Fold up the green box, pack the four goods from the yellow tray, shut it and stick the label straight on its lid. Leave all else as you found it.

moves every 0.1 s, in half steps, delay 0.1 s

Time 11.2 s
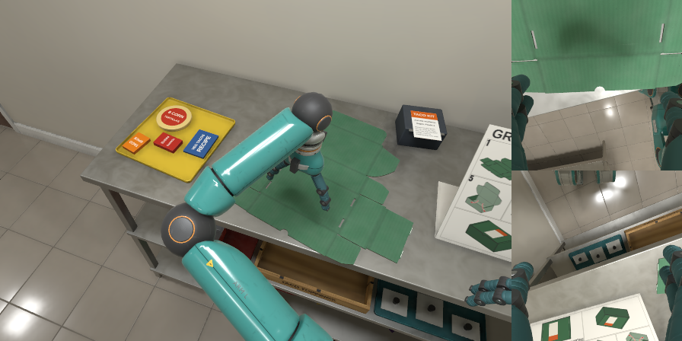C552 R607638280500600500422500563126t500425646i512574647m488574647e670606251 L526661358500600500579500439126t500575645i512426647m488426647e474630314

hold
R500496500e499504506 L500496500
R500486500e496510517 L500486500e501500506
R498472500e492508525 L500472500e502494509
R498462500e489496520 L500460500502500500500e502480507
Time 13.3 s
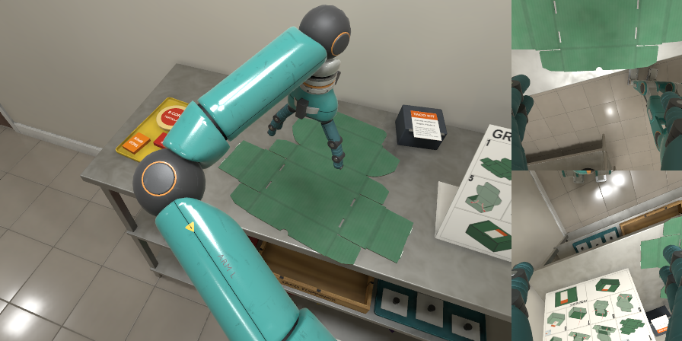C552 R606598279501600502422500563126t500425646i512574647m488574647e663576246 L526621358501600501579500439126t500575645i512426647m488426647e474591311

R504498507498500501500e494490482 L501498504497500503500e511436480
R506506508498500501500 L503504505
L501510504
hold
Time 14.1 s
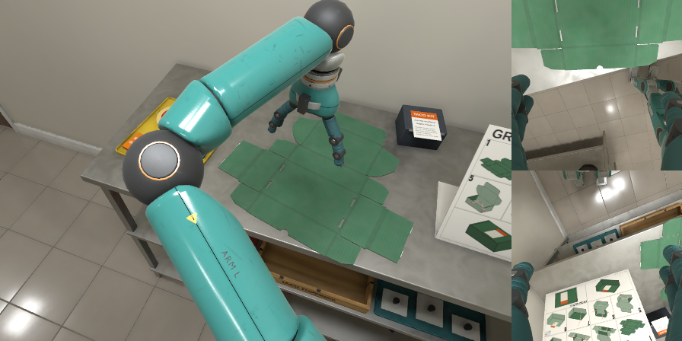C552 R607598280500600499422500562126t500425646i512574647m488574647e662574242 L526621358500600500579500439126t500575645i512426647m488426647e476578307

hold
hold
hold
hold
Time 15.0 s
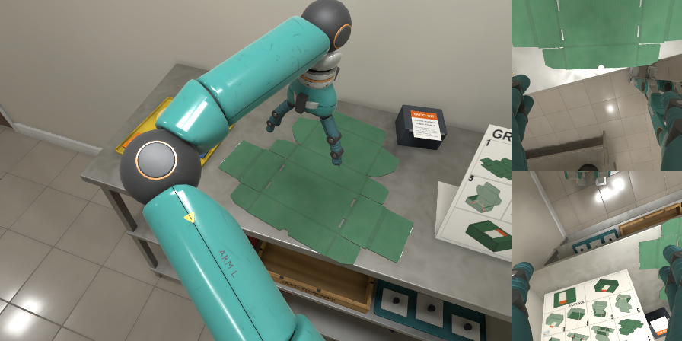C552 R606598281500600500422500562126t500425646i512574647m488574647e660573244 L524621359499600500579501439126t500575645i512426647m488426647e473578307

B496521512
B495524514
B494526516
B493529518
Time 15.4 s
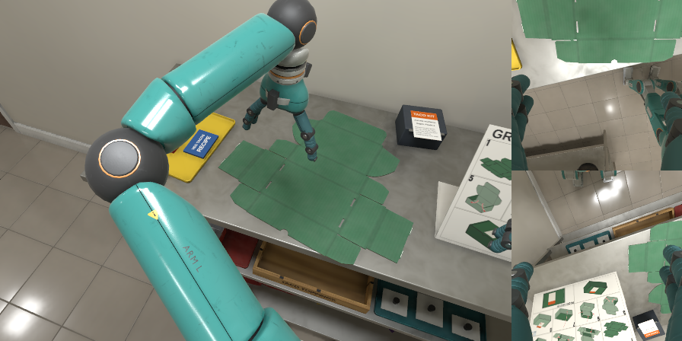C552 R595598286500600500419500559126t500425646i512574647m488574647e651573250 L511621361499600500581500442126t500575645i512426647m488426647e463578308

B493532519
B493534520
B492536522
B491537523
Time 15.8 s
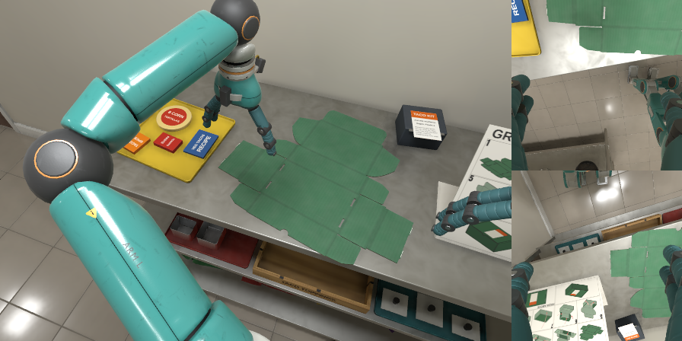C552 R578598293500600500416500555126t500425646i512574647m488574647e636573261 L491621363500600500585500447126t500575645i512426647m488426647e445578307

B491538523
B492538523
B492539524
B491538523
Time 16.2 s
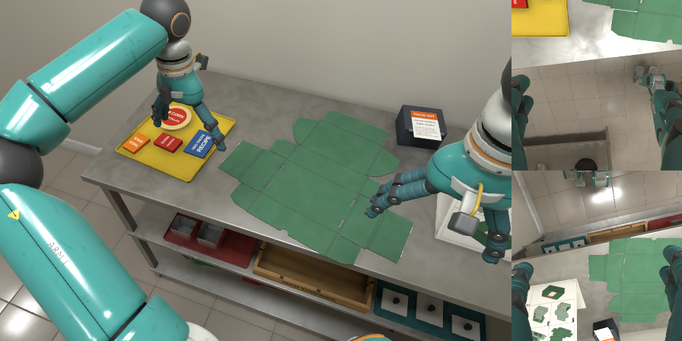C552 R558597300500600500413500549126t500425646i512574647m488574647e618573272 L465620364500600500588500453126t500575645i512426647m488426647e423579305

B491537522
B492536522
B493534521
B493532519
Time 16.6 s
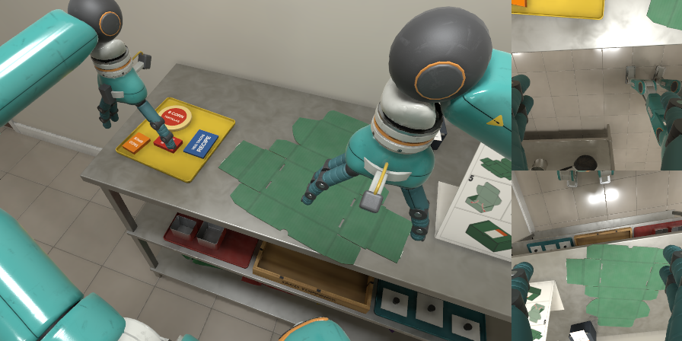C552 R537597306500600500410500543126t500425646i512574647m488574647e599573282 L440621364500600500591500459126t500575645i512426647m488426647e403579302

B493529517
B494527516
B495523515
B496520512
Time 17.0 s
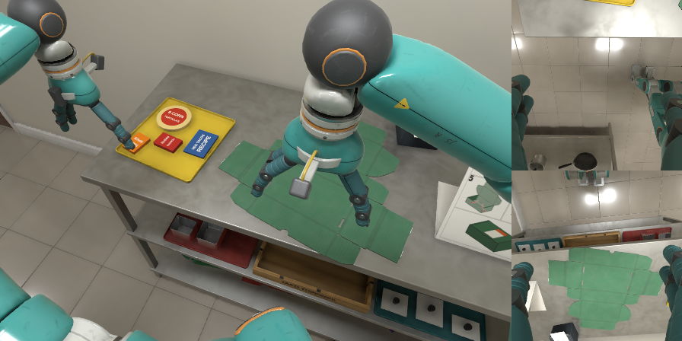C552 R520598310500600500407500538126t500425646i512574647m488574647e583573289 L420621362500600500593500464126t500575645i512426647m488426647e386579299

B496516510
B497512507
B498508505
L502498499 B500505503
